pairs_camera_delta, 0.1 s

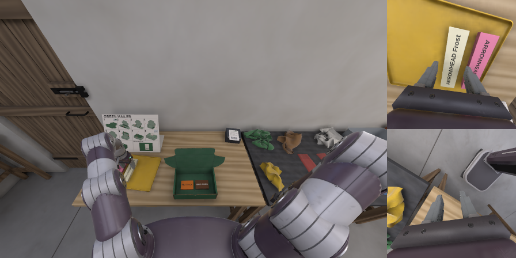R 378 388 607, -1 73 68, -69 49 -53, 40. L -443 254 880, 0 73 68, -100 -6 7, 62. Base. Camera 848, 0 -73 -69

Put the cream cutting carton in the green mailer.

R: position x=+0 y=+0 z=+0 | L: position x=+1 y=+9 z=+7 rotation rx=+0.3 ry=-0.1 rz=+0.1 | base forward=+0 left=+0 turn_left=+0.0
